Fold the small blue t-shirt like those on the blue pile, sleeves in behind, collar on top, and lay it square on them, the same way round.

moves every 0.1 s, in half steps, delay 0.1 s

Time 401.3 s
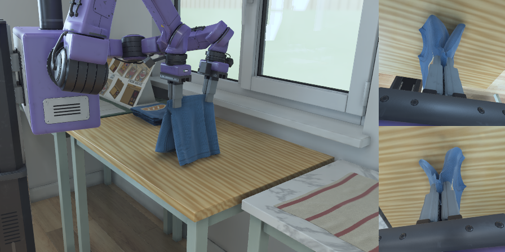C518 R493574525500600500435500576008e459467469 L519574547484598486565499424007e453536589

R513452469498478500500e538504419 L493452487500478502500
R513456467498476500500e542510418 L493454485502476500500
R516458465500474500500e540514418 L491456485500474500500
R514460463500472500500e538518419 L490458483500472500500
R516462459500472500500e536524421 L490462483500470500500
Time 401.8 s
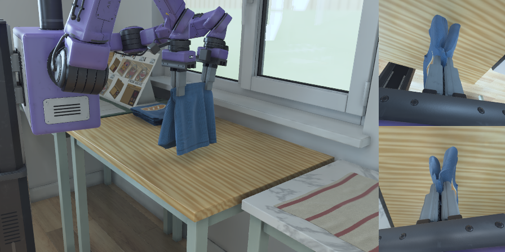C518 R496564519500600500423500564008e466468451 L517564544486598484576500435007e452529590

R518466460500470500500e536528425 L488466481500470500500
R520468460498468500500e533530431 L488468479500468500500
R520472460498466500500e533534435 L486472477500466502500
R520476458498464500500e535540435 L486476475500464502500
R522482458500464500500e537548435 L485482472500464502500e493488507
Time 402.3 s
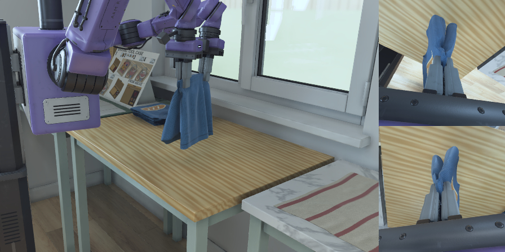C518 R500556510500600500410500545008e474475434 L515556539491598481589500455007e450524592

R525488456500464500500e540554438 L483488470500464500500
R524496458500464500500e540558442 L483494468500464500500
R524498458498462500500e538562446 L483498466500462500500
R524500460498460500500e535564449 L481500466500460500500
R526500460498460500500e531566453 L482500464500460500500
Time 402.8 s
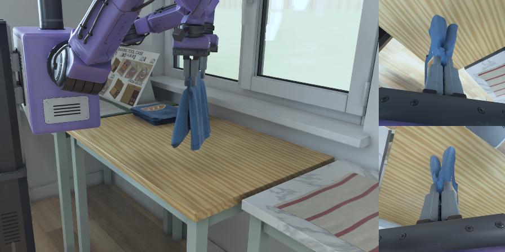C518 R505553500500600500402500518008e482487420 L511554533496598480598500482007e449521593

R526500460500460500500e528566457 L480498462500460500500
R526500460500460500500e524564462 L480500460500460500500
R528500463500460500500e522562466 L480498458500460500500
R528500465498460500500e519560472 L482498458500460500500
R526500466498460500500e515556475 L482498456498460502500
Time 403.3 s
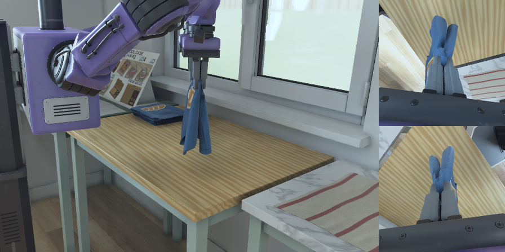C518 R511553492500600500401500487008e488501411 L507554524503598480599500513006e448517594

R526500466498460500500e508548477 L482500456498460502500
R525500468500462500500 L483500454500460500500
R525498470500462500500 L483500454500462500500
R523498472500462498500 L483498452500462500500
R521498474500462498500 L485498454500462500500
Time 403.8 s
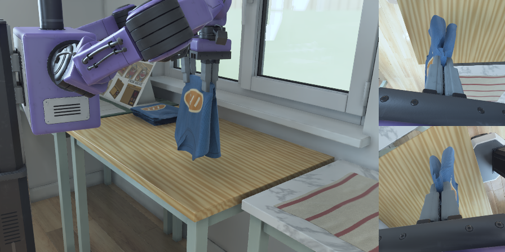C518 R517553484500600500409499458008e490512406 L503553514508598481591500542006e447511590

R521500476500462500500 L485498454500462500500e499474468
R520500478498464500500 L487500452500464500500
R520500478498464500500 L487500452500466500500
R518500480498466500500 L488500455500466500500
R516500482500466500500 L488498455498466500500
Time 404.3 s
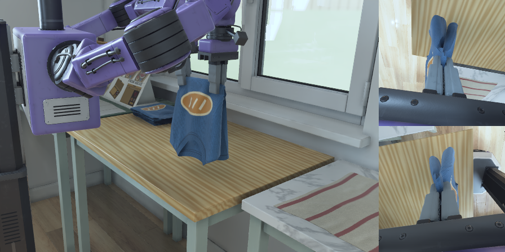C518 R522553479500600499425500434007e490516403 L500554504513598484575500566006e447505582

R514500483500468500500 L490498455498468500500
R514498485500470500500 L492498457500470500500
R512498485500472500500 L494500459500472500500e498484458
R511500487500474500500 L494500461500474500500e500488460
R509500487500476500500 L495500465500474500500e500490462
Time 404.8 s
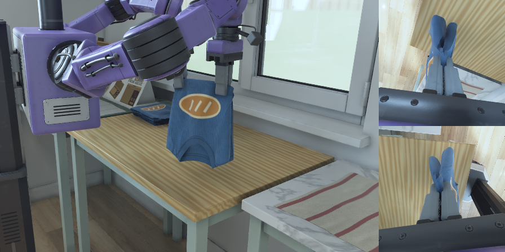C518 R525553475500600499443499418007e489519402 L498553494516598488558500582006e446499572

R509500489500476498500 L495498467500476500500
R507500491500478498500 L497500472500478500500
R505500492500482500500 L495500471500482500500e499500472
R505500494500486500500 L498500480498486500500e502504480
R502498498 Le503506490
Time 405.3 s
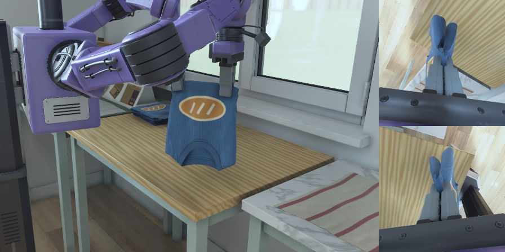C518 R527553472500600500458500409007e489520401 L497553486518598491542500591006e446497564

L500498498
hold
hold
hold
hold
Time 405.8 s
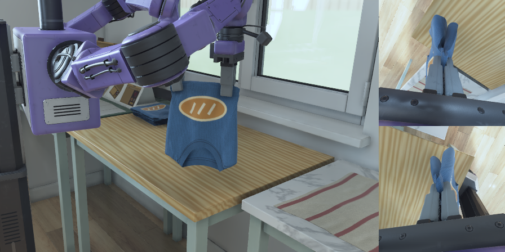C518 R527553472500600500461500408007e489521401 L497553485518598491539501592006e446498563

hold
B501500503
B502500510
B504500520
B507500530
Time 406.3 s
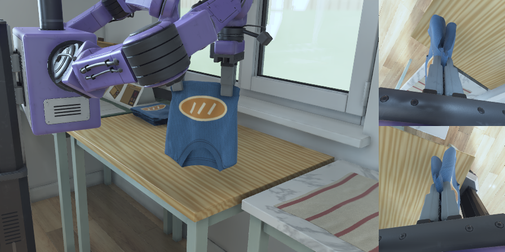C518 R528553473500600500462500408007e490521402 L497553486519598491539501592006e445498564

R502500504 L502500504 B509500539
B511500548
R502500504 B513501556
B515501564
R500500504 L500500504500498500500 B516501570
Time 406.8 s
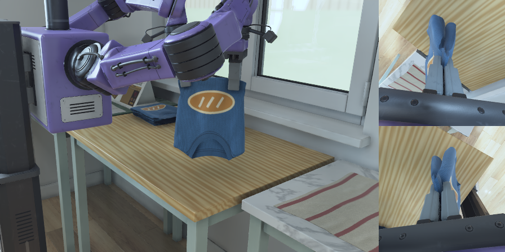C518 R535553495500600500475500403007e508521419 L503553503520598494525501597006e440498572

B517501574
B518501579
B519502583
B520502586
B520502587
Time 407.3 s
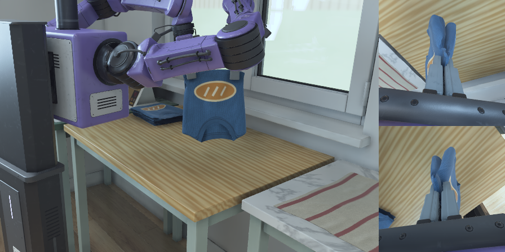C518 R538553537500600500502500400007e533521456 L506553536520598500498501600006e426498586

B520502586
B520502586
B519502583
B518502580
B517502576
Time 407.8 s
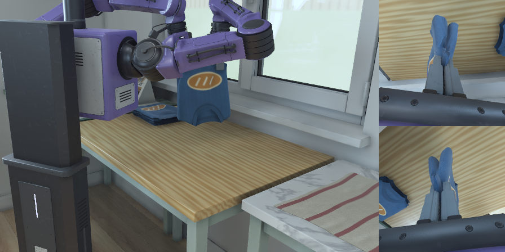C518 R529553584500600500532500405007e548521505 L498553573520598506468501595006e407498597

B517501571
B515501564
L498500498502500500500 B513501557
B511501551
B510501542
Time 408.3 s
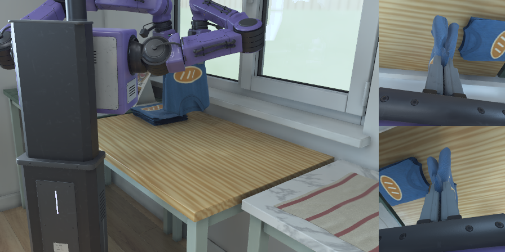C518 R512553618500600500554500416007e549521546 L484553600518598510446501584006e390498601

L500498498 B508501533
R500500498 B505501523
R502500496 B503501514
L503498494
hold
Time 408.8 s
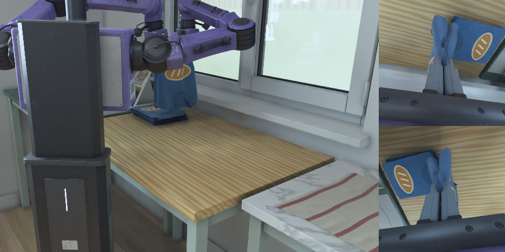C518 R501553631500600500563500422007e546521564 L476553611516598513437500578006e383497601

hold
L500500500
hold
hold
hold
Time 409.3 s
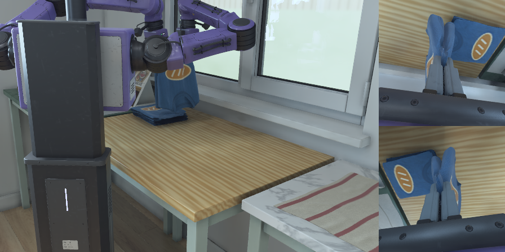C518 R501553631500600500563500422007e547521564 L476553610516598513437500578006e383497601

B500500500
hold
hold
hold
hold
